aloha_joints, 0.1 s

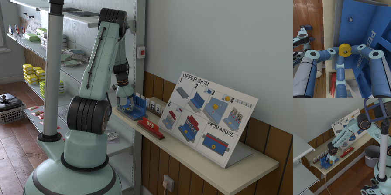R joints -47 32 103 -28 40 91, 367 342 890, 18 -9 -98, 90 -39 20, 16, tips 0 -14 145, 21 17 146, -8 -1 144. Torso joints 263. Base. Camera -404 -780 1527, 57 72 -38, 79 -61 3
[-0.817, 0.560, 1.794, -0.484, 0.691, 1.596, 0.12, 0.000, -0.014, 0.145, 0.021, 0.017, 0.146, -0.008, -0.001, 0.144, 0.263, 0.000, 0.000, 0.000]

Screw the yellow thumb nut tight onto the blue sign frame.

[-0.826, 0.571, 1.773, -0.494, 0.699, 1.635, 0.09, 0.000, 0.008, 0.131, -0.007, -0.009, 0.124, 0.021, -0.007, 0.122, 0.264, 0.000, 0.000, 0.000]
